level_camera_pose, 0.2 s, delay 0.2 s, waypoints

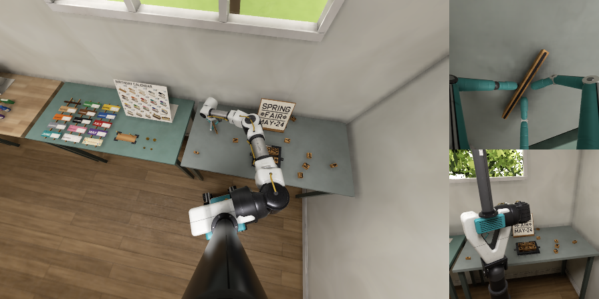R -96 1126 651, 0 100 0, -94 0 -35, 30, tips 0 -21 168, 18 11 167, -18 11 167. Base. Camera 1123, 0 93 36, 100 0 0
R476781413500600500406500465030t500500500i500500500m500500500 B500500500

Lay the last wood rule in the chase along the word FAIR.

R476783413499600500406499465015t500508498i492495498m508496498
